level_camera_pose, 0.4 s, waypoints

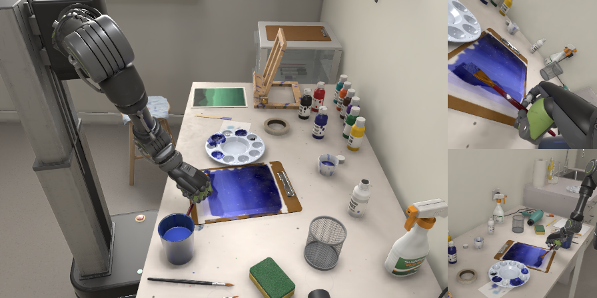R -78 689 673, -4 100 -9, 98 2 -22, 2, tips 19 37 96, 22 59 96, 7 51 61, -12 47 55, -25 45 51. Camera 1488, 0 61 79, 100 0 0
R481672418496600491598502478002t500500500i500500500m500500500r500500500l500500500

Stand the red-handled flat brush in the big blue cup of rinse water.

R476657401482593468593507465000t501506497i501495497
